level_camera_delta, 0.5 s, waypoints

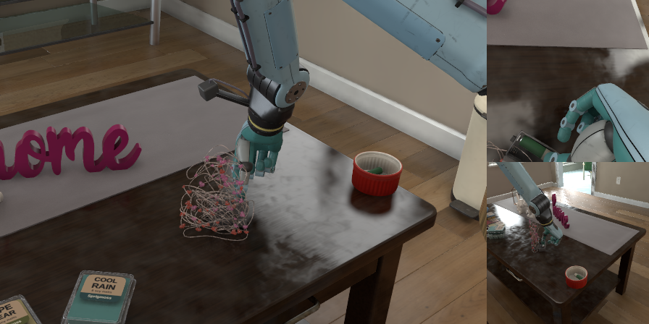R 34 650 990, -11 93 -36, -5 36 93, 14, tips 20 12 125, 20 38 112, 6 43 74, -10 40 66, -21 39 60. Camera 684, 3 51 86, 100 -6 0

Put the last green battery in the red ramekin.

R502510486500500500499t500500500i501500499m500500500r500500500l500500500
